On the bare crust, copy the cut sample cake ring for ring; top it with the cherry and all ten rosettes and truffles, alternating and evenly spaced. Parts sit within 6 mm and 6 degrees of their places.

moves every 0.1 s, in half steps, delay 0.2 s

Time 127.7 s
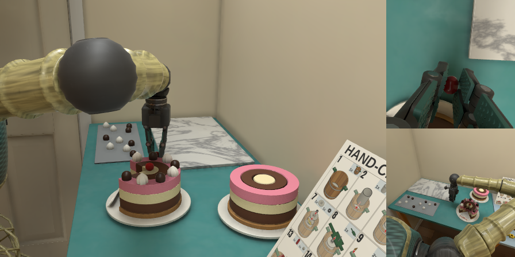C518 R479600495500600501600500498018e463523377

R585476439
R585474439
R583474439
R583474439
R585474439500500498500
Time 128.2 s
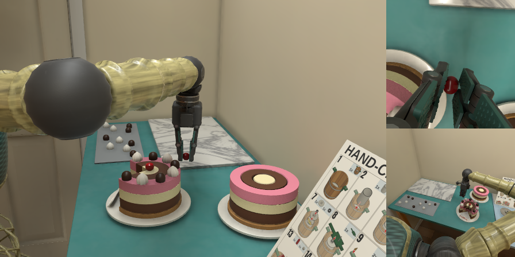C518 R502594478499600500600501498018e457528367

R585474439
R584474437
R585474439
R585474441e504502503
R583476443
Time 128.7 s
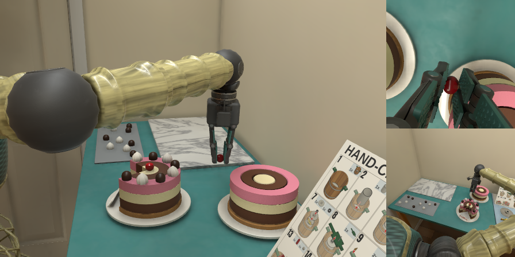C518 R525587460500600501600500498018e454530363

R578480444
R567494452
R552508463
R533516478
R518516489
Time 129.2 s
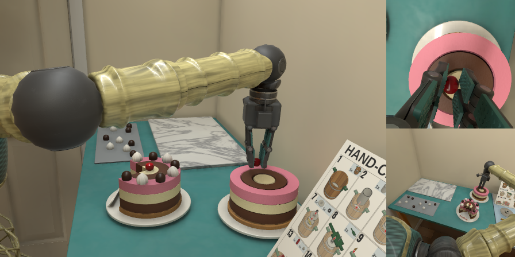C518 R545585446499600501600501498018e456530365

R507510497
hold
hold
hold
hold
hold
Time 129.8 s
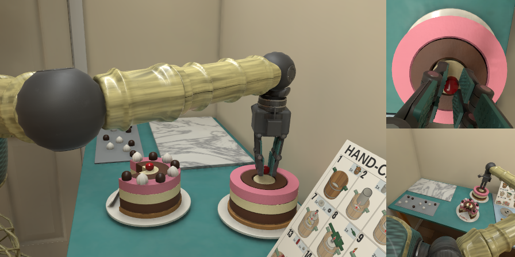C518 R547588444500600500600500498018e456530365

R497496504
hold
hold
hold
hold
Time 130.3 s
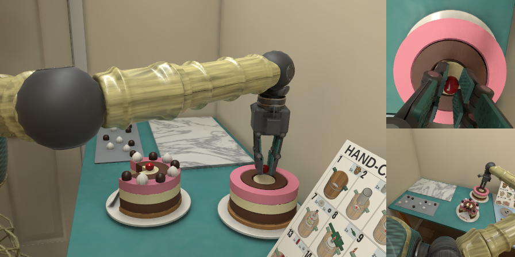C518 R547587444500600500600500498018e456530365

R498506502
R498514502
R498516502
R500512502
hold
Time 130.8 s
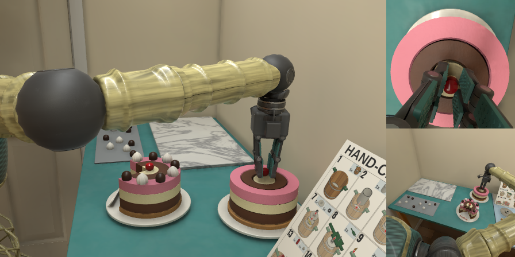C518 R547590444500600500600500498018e456531365

R498500502
R498498502
hold
R498498502500500500511
hold
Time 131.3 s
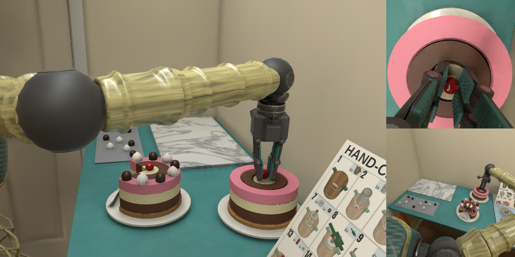C518 R547591444500600500600500498018e456531365

hold
hold
R500494502
R500480502
R495464505500500500506
